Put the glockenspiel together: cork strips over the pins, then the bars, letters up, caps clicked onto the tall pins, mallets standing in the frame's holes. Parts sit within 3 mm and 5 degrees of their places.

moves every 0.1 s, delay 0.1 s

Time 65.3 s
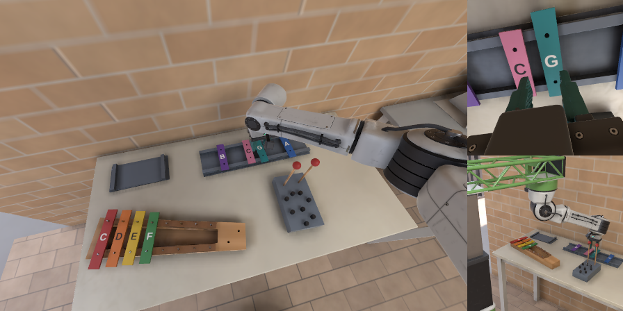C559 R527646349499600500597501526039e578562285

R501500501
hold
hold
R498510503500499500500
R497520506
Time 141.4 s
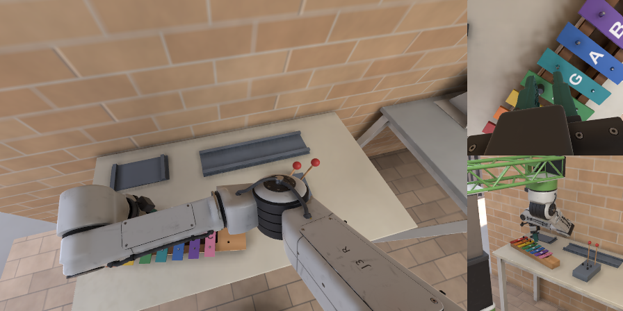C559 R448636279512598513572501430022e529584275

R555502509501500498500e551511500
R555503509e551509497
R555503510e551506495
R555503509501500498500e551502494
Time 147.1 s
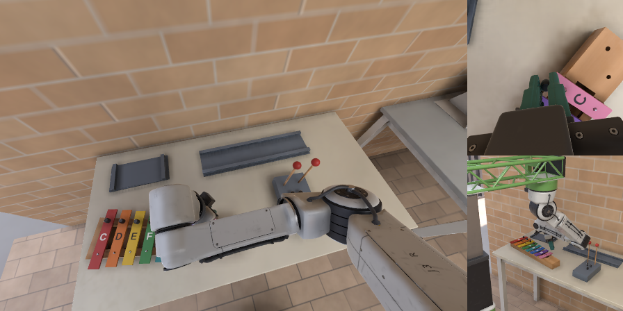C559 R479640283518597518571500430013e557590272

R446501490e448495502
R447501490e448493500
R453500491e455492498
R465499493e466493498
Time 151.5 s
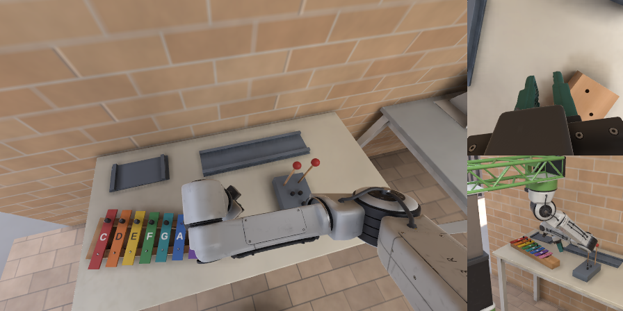C559 R506638290526594523566500425022e578586268

R551502512502502498500e543487488
R551502512501502498500e542485486
R551501511501502498500e540484484
R551501512502502498500e538483483
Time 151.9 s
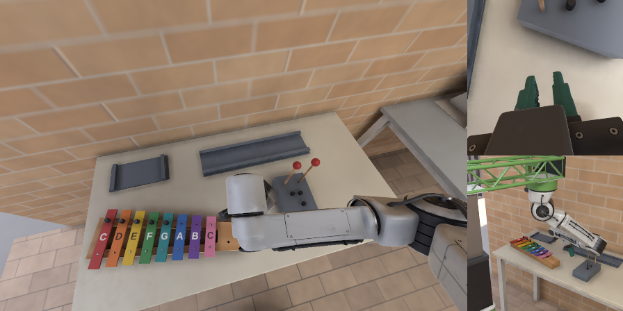C559 R526639295529593525565500424022e592582264

R551502512502502498500e535482483
R544502510501502498500e529484485
R533501507501502498500e520488488
R519500504
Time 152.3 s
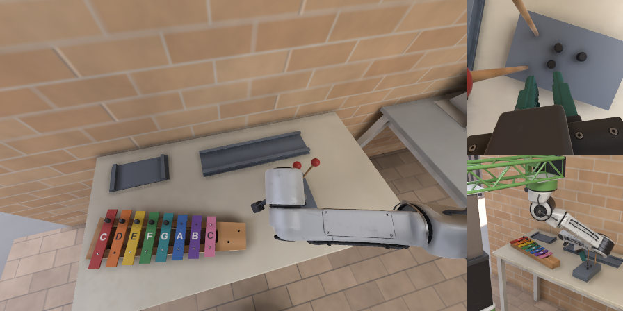C559 R547639300532591526562500422022e608574257

R508500502
R502500500
hold
hold
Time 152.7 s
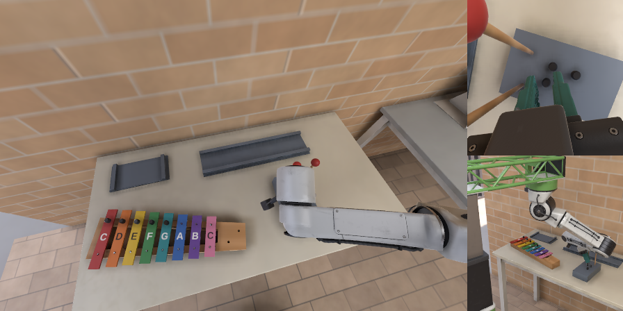C559 R552640301533591526562500421022e611573255

R499507501
R498514501
R499516500
R500514500
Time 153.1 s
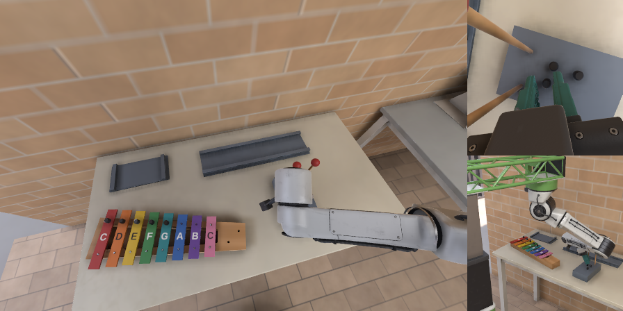C559 R551645301533591526562500421022e609575255

R500508500
hold
hold
R500500500500500500477
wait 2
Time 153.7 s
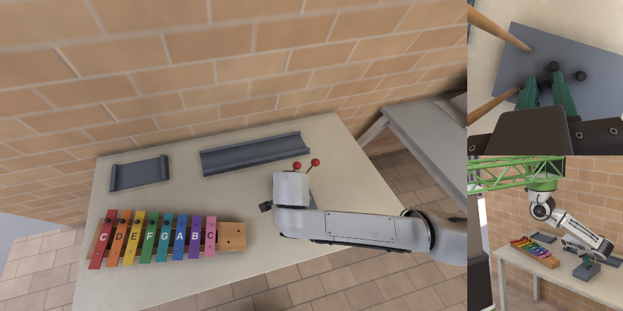C559 R551647301533591526562500421022e609576254

hold
hold
hold
R500492499
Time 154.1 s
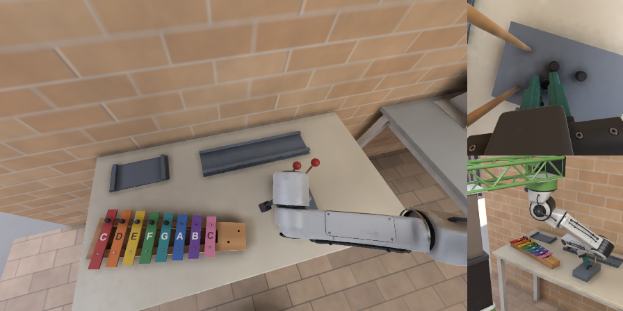C559 R551647301533591526562500421013e609576254

R499480499e504491504
R494476498500499500500e502491507
R485483496500497500500e495497510
R473492493500494500500e486504513
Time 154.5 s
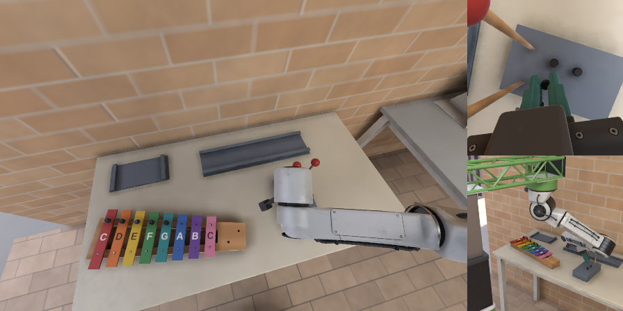C559 R550639301533591527563500422013e610573256

R460498490500491500500e476509517
R451501488500490500500e468513520
R447501486500489500500e463514521
R446501486500489500500e460513520
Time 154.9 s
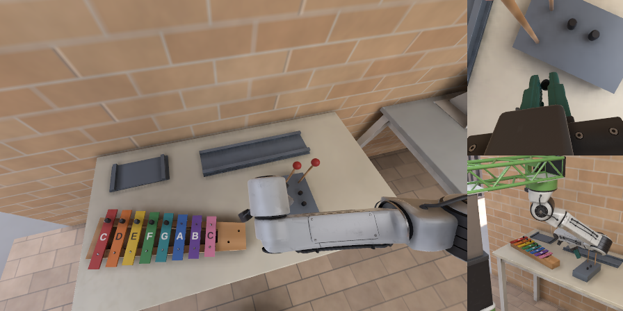C559 R529638295529591531574500432013e596578265

R446501486500489500500e458512518
R446501486500489500500e456512516
R446501485500489500500e455511515
R446501486500489501500e453508513
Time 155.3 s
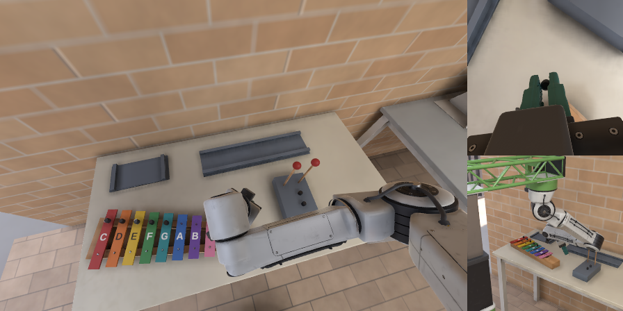C559 R506639289523591535584500445013e577583272

R446501486500489501500e453506510
R446501485500488500500e452505508
R445501485500488500500e451503506
R445501486500489501500e451501504
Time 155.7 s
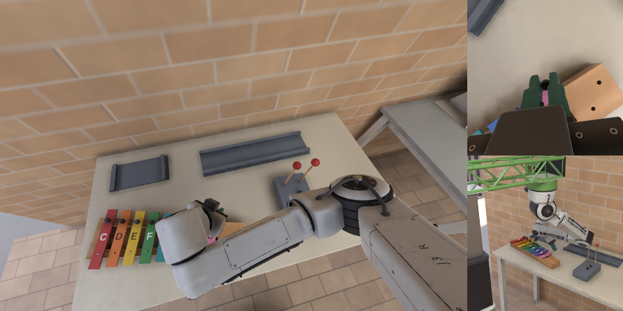C559 R482640283517591539592499460013e556585276

R446501486500489501500e452499502
R453500487500490501500e459498501
R465500490500492501500e469497500
R479500494500495501500
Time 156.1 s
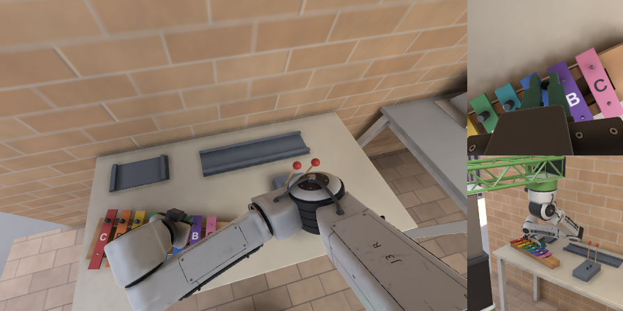C559 R462640277511591541596500474013e538584276

R491500498
hold
hold
R500501499
R500503499
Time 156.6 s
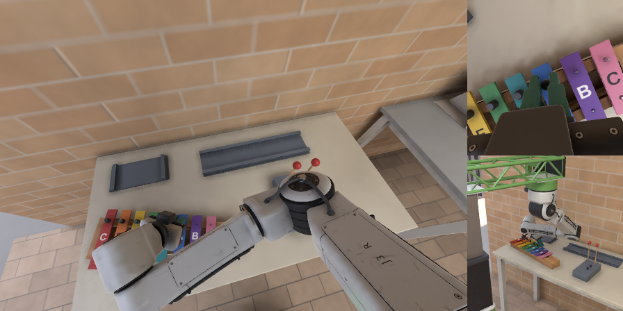C559 R460640277510591541597500475013e536584276

R501507500
R501510500
R500511500
R500511500
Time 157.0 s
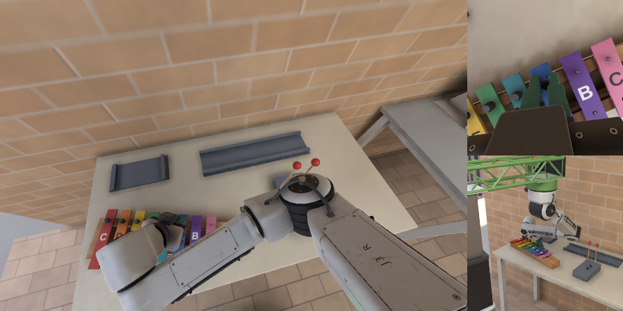C559 R460644277510591541597500475013e536586275

R500508500
R500507500
R500504500
R500500500
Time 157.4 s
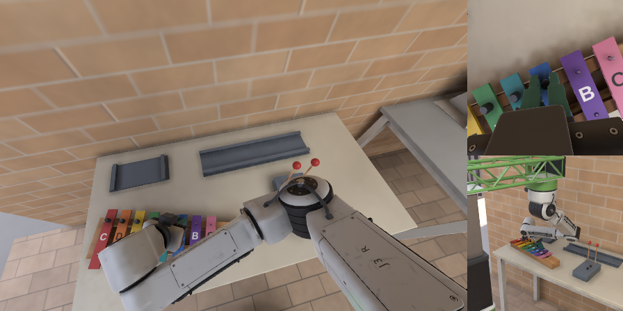C559 R460644277510590541597500475013e536586275

R500499500e500497503
R500499500500500500500
hold
hold
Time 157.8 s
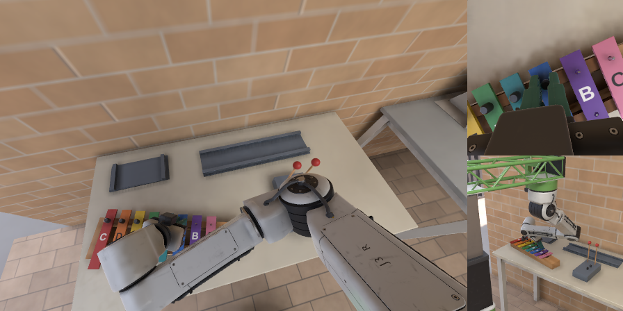C559 R460644276510591541597500475013e536585275

R500499500500500500510
R500499500500500500509
hold
hold
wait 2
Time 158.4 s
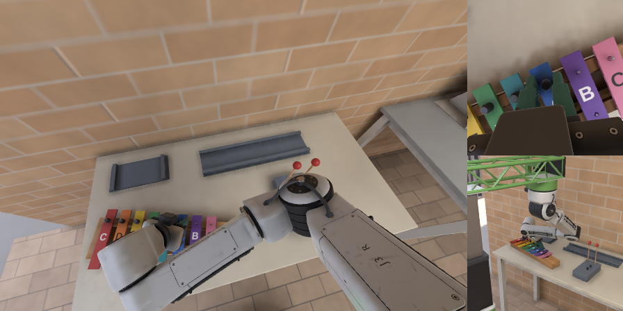C559 R460644277510591541597500475022e536585275

R501493500
R502480500
R513476502e512491508
R531483505499500500500e528482516
